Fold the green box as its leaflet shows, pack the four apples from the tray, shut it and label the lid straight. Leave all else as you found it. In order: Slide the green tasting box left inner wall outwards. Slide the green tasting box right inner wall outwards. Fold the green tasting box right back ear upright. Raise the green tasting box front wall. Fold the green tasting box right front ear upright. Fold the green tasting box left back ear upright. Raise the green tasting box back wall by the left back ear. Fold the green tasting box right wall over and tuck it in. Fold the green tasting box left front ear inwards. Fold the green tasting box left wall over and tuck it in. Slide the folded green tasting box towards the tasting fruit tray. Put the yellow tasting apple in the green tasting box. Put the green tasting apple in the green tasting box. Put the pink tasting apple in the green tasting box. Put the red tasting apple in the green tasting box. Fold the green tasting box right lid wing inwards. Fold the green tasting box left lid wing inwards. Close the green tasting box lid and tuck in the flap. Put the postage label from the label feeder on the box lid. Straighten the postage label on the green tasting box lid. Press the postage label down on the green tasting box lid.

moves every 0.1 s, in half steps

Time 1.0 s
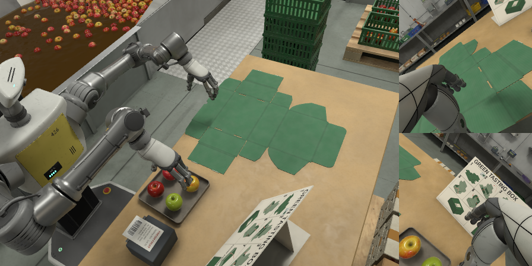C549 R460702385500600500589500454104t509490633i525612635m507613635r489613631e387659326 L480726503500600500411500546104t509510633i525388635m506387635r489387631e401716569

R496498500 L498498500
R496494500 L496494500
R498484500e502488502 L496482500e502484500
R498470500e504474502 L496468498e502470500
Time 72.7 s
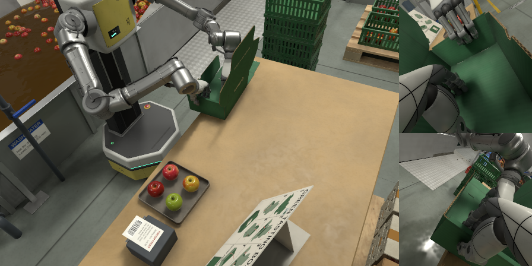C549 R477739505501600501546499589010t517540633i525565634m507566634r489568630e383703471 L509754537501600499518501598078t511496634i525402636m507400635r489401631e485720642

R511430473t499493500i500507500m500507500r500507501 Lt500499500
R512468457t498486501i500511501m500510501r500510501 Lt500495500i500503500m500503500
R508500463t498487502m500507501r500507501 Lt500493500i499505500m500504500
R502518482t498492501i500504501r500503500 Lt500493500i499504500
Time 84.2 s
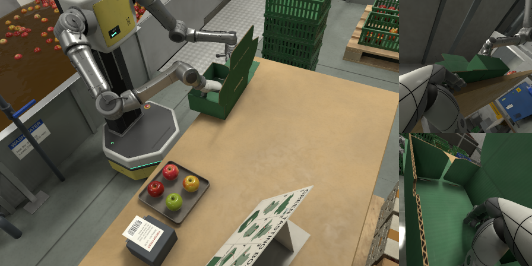C549 R494754518501600500595499530089t510498634i524602636m506604634r489604631e387717481 L517781609501541409501591541104t509510633i525388635m507387636r489387631e441753677

L500446500502502500500e491498525
L500418498504502500500
L499410494504504500500
L495410487502504500500
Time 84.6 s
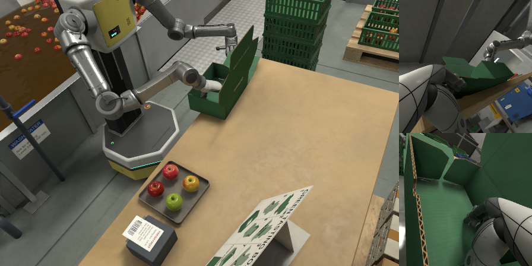C549 R494754518501600500595499530089t510498633i524602636m506604634r489604631e387717481 L517767609499543410501590543104t509510633i525388635m507388636r489387631e439753683

Rt500502500i500501500 L494414479504504500500
L491416471504506498500m499499499
L490416463506508499500
L486422454506508499500e525484511
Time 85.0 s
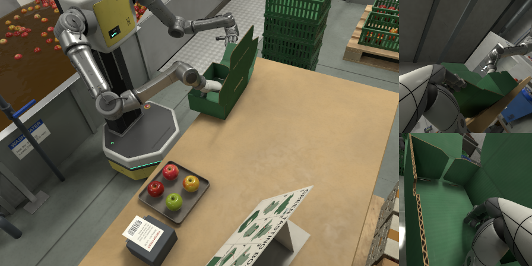C549 R494754518502600500595499530090t510498633i525603636m506604634r489604631e387717481 L515750604495547412503588547104t509510633i525389635m506387635r489387631e440751686

L485426448506508499500
L486434442508510499500
L484440434508512501500i499497499
L483448428508512499500
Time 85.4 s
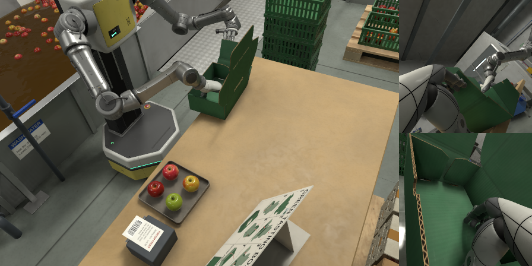C549 R494754518502600500595499530090t510498633i525603636m506604634r489604631e387717481 L512736592489552415507585552104t509510633i525389635m506387635r489387631e448747686

L480458422508514499500
L480468418506514499500
L478476415506514499500
L482486434504510498500
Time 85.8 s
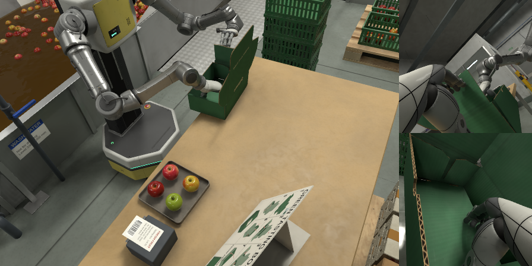C549 R494754518502600500595499530090t510498633i525603636m506604634r489604631e387717481 L508729575481557420514582555104t509510633i524387635m506387635r489387631e457744678

L489494467i501499500
hold
hold
hold
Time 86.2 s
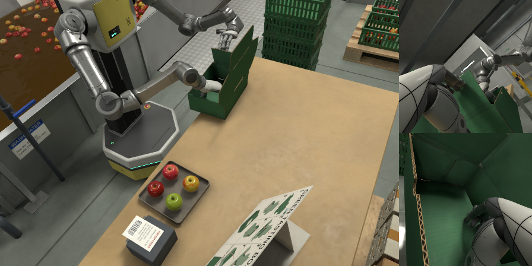C549 R494754518502600500595499530090t510498633i525603636m506604634r489604631e387717481 L507728571480557421515582555104t509510633i525387635m506387635r489387631e458744676

hold
L495504469500508500500t501495501i500503501m501505501r500504500
L489510445500516500500t501494501i500505501m501506501r500505500
R494520497 L488516437502518498500t501495500i500504500m500506500r500505500
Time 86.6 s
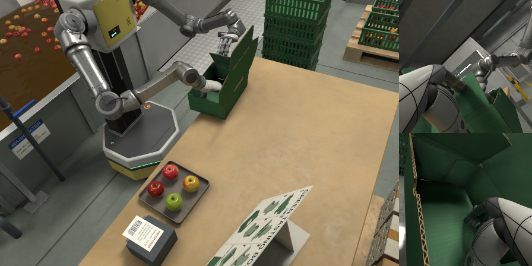C549 R494754518502600500595499530090t510498633i525603636m506604634r489604631e387717481 L505730565474557422519582554096t510504634i525393636m507392636r489391631e461743670

L489522445506518497500t501497500m500505500r500505500
L492524455517518494500t501497500m500505500r500505500
L495524465523518490500t501496500m500505500r500505500
L496524476529514487500t501496500i500492498m500505500r500505500
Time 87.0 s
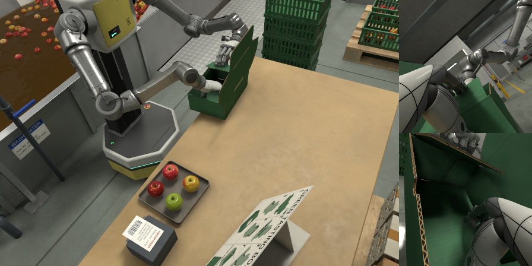C549 R494754518502600500595499530090t510498633i525603636m506604634r489604631e387717481 L504735557467567433530575559088t510501634i525396637m507398635r489397631e468739662

L496524481532508485500t500501500m500505500r500505500
L493524485532502483500t500494501i500496499m500502500r500501500
L495524489530500485500t500491501i500501500r500499500
L497522492525500486500t500490501
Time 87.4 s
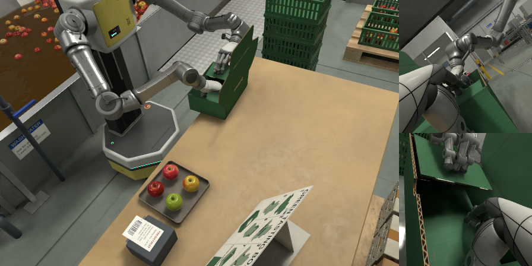C549 R494754518502600500595499530090t510498633i525603636m506604634r489604631e387717481 L503740555474583450539556573085t511497634i525392636m507400635r489399631e474733661

L495518493523500488500t500494500i500502500m500502500
L495514493521500488500t499496500m500503500r500501500
L496512496519500490500t499496500i500502501m500504501r500502500
L496512496515500491500t499496500i500502501r500503500
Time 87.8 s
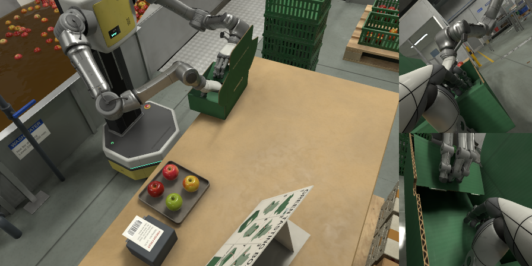C549 R494754518502600500595499530090t510498633i525603636m506604634r489604631e387717481 L503743555481591463543542580080t511494634i525393636m507403635r489400631e478729661

L498512498513500493500t499496499i500503500m500503500
L498514500513500495500t499496500m500502500
L498514500511500495500t499496500i500502500m500503500r500502500
L500512500511500495500t498495500i500502500m500504500r500503500
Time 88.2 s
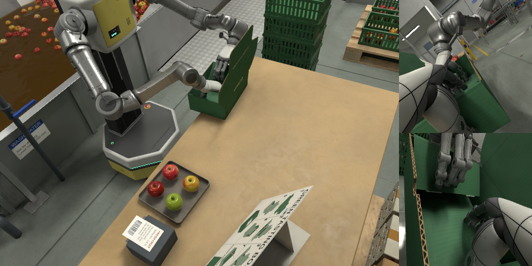C549 R494754518501600500595499530090t510498633i525603636m506604634r489604631e387717481 L503746555485594470545533583074t512491634i525397637m507405635r489403631e479728660

L502512500511500495500t498496500
L500512502511500495500t498497499i500502499m500503500r500502500
L500512502511500493500t498497499i500502499m500503500r500502500
L502512502513500493500t500495500i500503500r500503500
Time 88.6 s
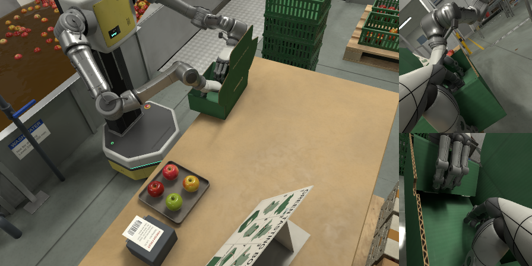C549 R494754518502600500595499530090t510498633i525603636m506604634r489604631e387717481 L504748556489597478546525585067t512487634i525400636m507408635r489406631e480726659

L500512502513500493500t500495500i500503500m500504500r500504500
L502512502513500493500t500495500i500503500m500504501r500504500
L500510500511500495500t500496500i500503500m500505501r500503500
Lt500496500i500503500m500505501r500503500
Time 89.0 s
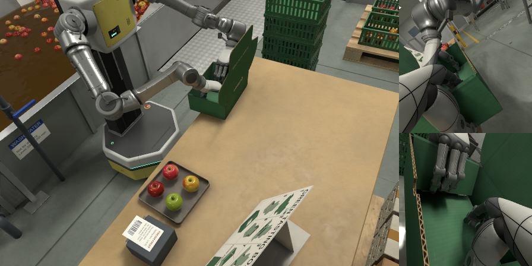C549 R494754518501600500595499530089t510498633i525603636m507604634r489604631e387717481 L504750557492599485546516587058t513481634i525404636m507411635r489410631e482725658

Lt500497500i500503500m500505500r500503500
R500500500500500500500 L500500500t500496500i500503500m500504500r500504500
Lt500494499i500504499m500505499
Lt500493499i500504500r500503500
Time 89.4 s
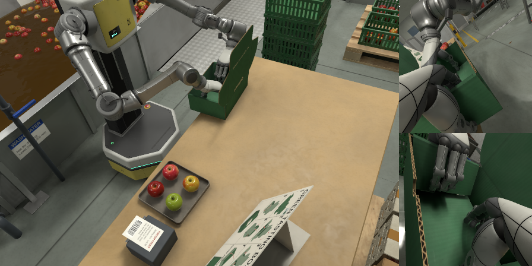C549 R494754518502600500595498530088t510499633i525603636m506603635r489604631e387717481 L505750557492599486547516587052t514479634i525409635m507414635r489414631e482725658

Lt500491499i500505500m499506500r500503500
L496498500t500490498i500505500m499507499r500503500
Lt500488498i500505499m500507499r500503500
Lt500486498i500505500m500508499r500503500
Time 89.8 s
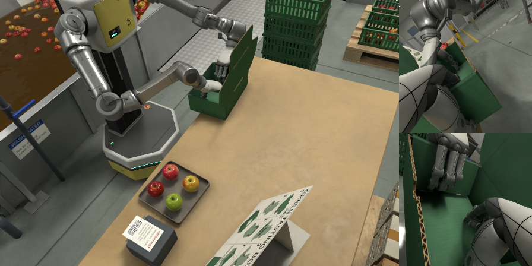C549 R494754518502600500595498530088t510499633i525603636m506603635r489604631e387717481 L504751557492599486547516587045t514477634i525415635m507417635r489418631e482725658

R496502500 Lt500485498i500505500m500508499r500503500
R492512499 L498500502500498500500t500484497i500505500m500508499r500503500
R488520497502500500500 L498500502502498498500t500483496i500506499m500509498r500504500
R490522499 L498502502506498497500t500483496i499506499m500510498r500505500
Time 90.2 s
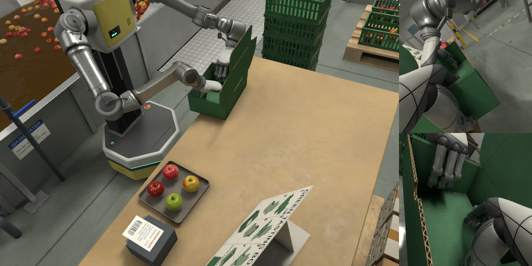C549 R494754517502600500595498530088t510500633i525603636m506604635r489604631e387717481 L504751558493599487546515588032t515470633i525422635m507423635r489422631e481725659

R492522499 L500504500509500495500t500483495i499506499m500509498
R492522499 L500504500509500495500t500482495i500505499m499508498r500503500
L500504500509500495500t500482495i500505499m499509498r500503500
Lt499481494i500506499r500504499
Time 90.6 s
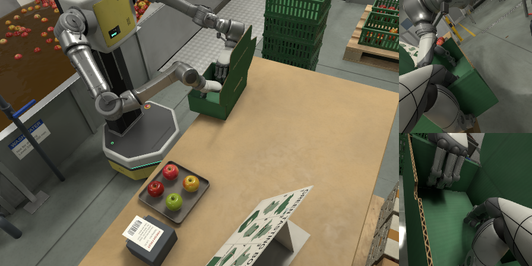C549 R493754517502600500595499530087t510500633i525603636m506605635r489604631e387717481 L505751558497600492547508588027t516468633i524424634m506425635r489425632e483723658

Lt499480494i500507499m500510498
L502504502502498500500t499478493i500508499m500511498r500504499
Lt499477492i499508498r500503499
L500504500t499475491i499509498m499512497
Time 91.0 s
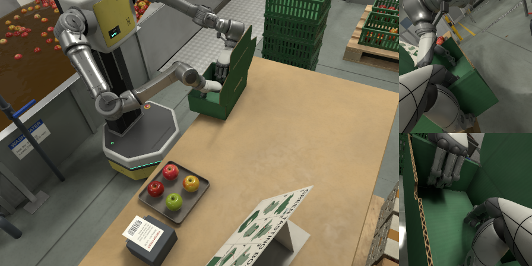C549 R493754517502600500595499530087t510501633i525603636m506605635r489604631e387717481 L505751558497600493546508588025t516467633i524426634m507426635r489427631e483723658

Lt499474491i499510498r500503499
L500502502500496500500t499473490
L502502504498494502500t499472489i499510497m500512496
L503500506496494504500t499471489i499511497m500513496
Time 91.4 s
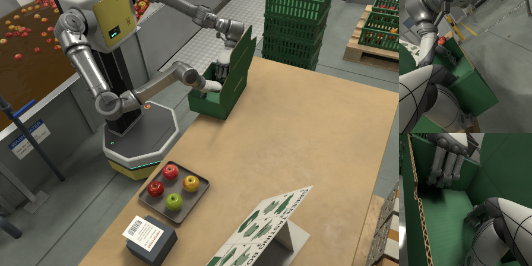C549 R493754517502600500595499530087t510500633i525603636m506605635r489604631e387717481 L505751559496600491544510589023t516466633i524426634m507426635r489426631e482724659

L505500511494496503500t499471488r500504499
L507498515491496505500t499470488i499513497m499515496
L508496517489498505500t498472488i499514496m499516495r500505499
L508496517489498505500t498474489i499514496m499516495r500505499
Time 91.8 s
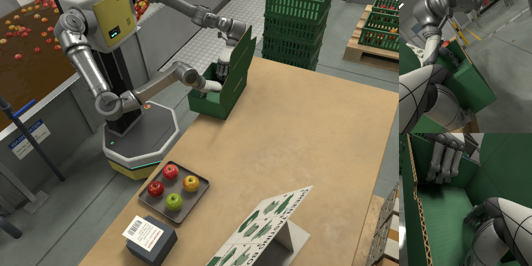C549 R493754517501600500595499530087t510500633i525603636m507605635r489604631e387717481 L506751561493598484543517589010t518457631i524430634m507430635r489429631e481725662

L509496515492498503500t497477490i499514496m499516495r500506499
L505494511t495481492i499512496m499514495r500505499
L505494507504500498500t495483492i499512496m499514495r500503500
L504496504515498493500t494482492i499513496m499515494
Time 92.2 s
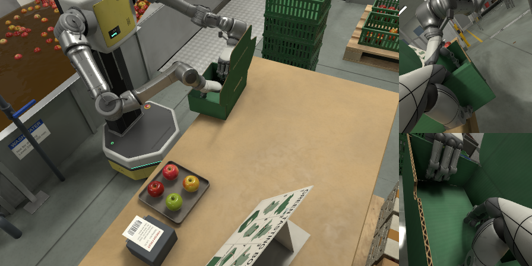C549 R493754517501600500595499530087t510501633i525603636m507605635r489604631e387717481 L506752562492598484543517589004t518453630i524432634m507433635r489431631e480726664

L502498502523498490500t494482492m499516494r500504499
L502500500525498488500t493482491
L500502498525500488500t493482491i498513495
L498502496517500492500t493482491
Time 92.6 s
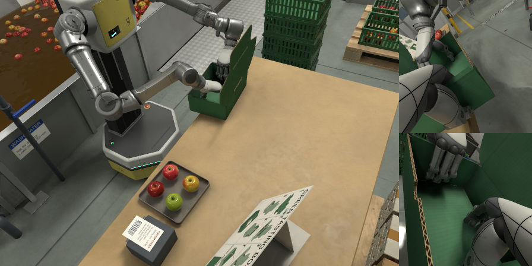C549 R493754517501600500595499530087t510501633i525603636m507605635r489604631e387717481 L506751561500600500544499590004t518454631i524434633m508434635r489433630e484721659

L499502494509498495500t492481491
L500502496504498498500t492479490i499510496m498513494
Lt492477490i499510497
Lt492477489m499513494
Lt491477489
Lt494482493i499507498m500510496
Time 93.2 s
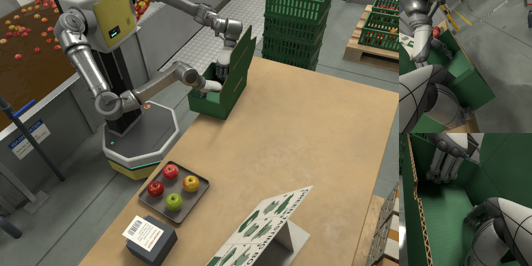C549 R493754517502600500595499530087t510500633i525603636m507605635r489604631e387717481 L506751561501600503543497590004t518456632i524436633m507436635r489434630e485721658

L500498498496500502500t497494498i500502499m499504499r500501500
L500488496489500505500t500501500i500499500m499500500r500499500
L502458496m499499500
L503424494t500499499i500499500r500498500
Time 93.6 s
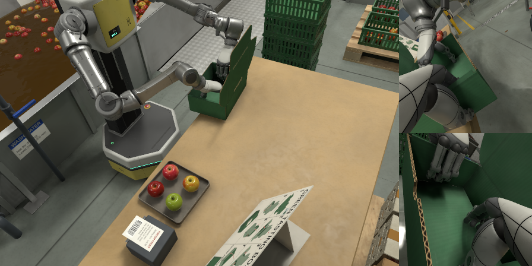C549 R494754518501600500595499530088t510500633i525603636m507604635r489604631e387717481 L506748561499600498543502590008t517459633i524434633m506435635r489434630e485720659

L504402496502500498500t500499499i500499500m500499499r500498500
L508402501504500498500t500501499i500497500m500497500r500496500
L521432512t499509500i500491501m500492500r500493501
L532470521t498515501i501487501m500490500r500490501
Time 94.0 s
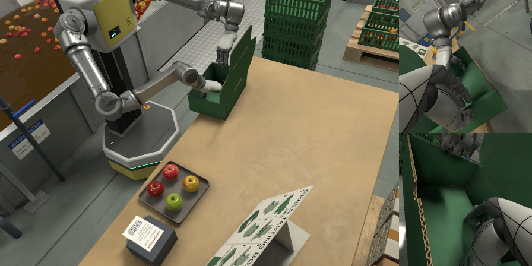C549 R493754517502600500595499530087t510500633i525603636m507605635r489604631e387717481 L508730561500600499544500590014t517461632i524431634m506431635r489429630e490711657

L526502521t498513502i501490502r500493501
L511520511r500497500
L502526504
L502528504t500501500m500499501
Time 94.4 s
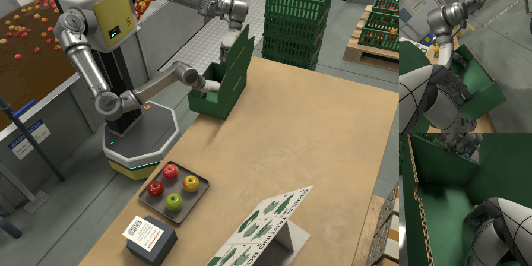C549 R493754517502600500595499530087t510501633i525603636m507605635r489604631e387717481 L512731564500600498544501590036t514474634i525421635m506424634r489423631e490711659

L502528504t500501500
L502528504m500499502
Lm500498503
hold
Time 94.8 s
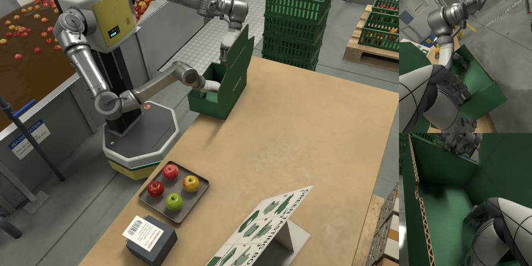C549 R493754517501600500595499530087t511501633i525603636m507605635r489604631e387717481 L512731564500600497544503590036t514475634i525421635m506424634r489423631e490711659

hold
L502524502m500498504
L500504500m500497504
L498484498i500499501
L498474496
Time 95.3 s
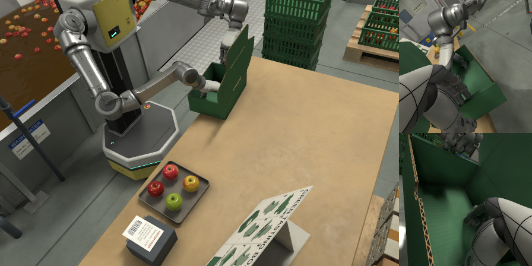C549 R494754517501600500595499530088t510500633i525603636m507604635r489604631e387717481 L512730564499600498543502590037t514475634i525420636m506423637r489423631e491710659

L497472494i500501500
Li500503499m500501498
L496494498
L498498500i500502500m500501498
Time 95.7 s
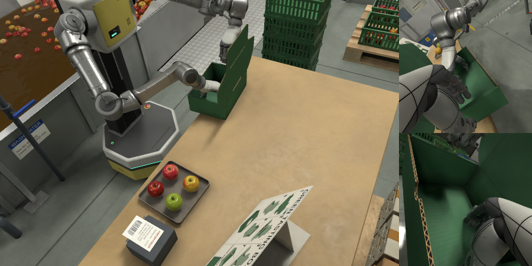C549 R494754517502600500595499530088t510500633i525603636m507604635r489604631e387717481 L511726563500600500543500590036t514475634i525423635m506423636r489423631e492708658

hold
R492514499t500499501 L498502496t500499500m500502500r500501501
R492478497t500498501i500501500m500500501r500501500 L490516479t501496500i500504500m500504500r500504501
R494436499t499496500i500502500m500501500r500502500 L483532464i500505500m500505500
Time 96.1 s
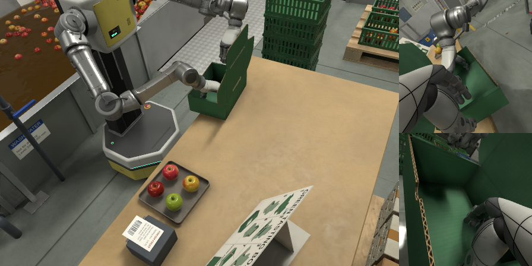C549 R493753517501600500595499530089t510499634i525603636m506605635r489604631e387716480 L511728562500600500543501590033t515474634i525424635m506425635r489424632e492709657

R498398500502500498500t499496500i500503500m500502500r500503500 L485546470t501496500i500505500m500505500r499506500
R494390499 L493554489t500497500i500505500m500505500r499506500
R482400494500498500500t500499500 L498560500t500497500i500505500m500505500r500506500
R471414485500496500500 L500558500t500497500i500505500m500505500r500506500
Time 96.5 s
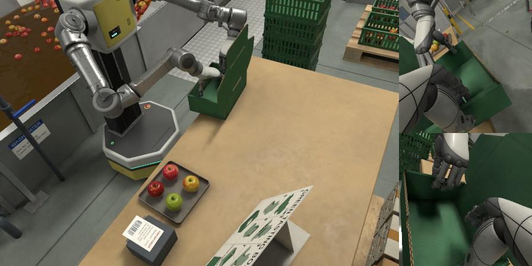C549 R492732517502600501595498530095t510495634i525607635m507606635r489607631e389707476 L510739558500600500544500590022t515470634i525431636m506431635r488431632e489714655

R451434471502492498500 L500534498t501497500i500506500m500505500r500506500
R432448461502490498500 L498512500t501497500i500506500m500505500r500506500
R416460453502488498500 Lt501496500i500506500m500505500r500506500
R411464449502486498500 Li500506500m500505500r500506499
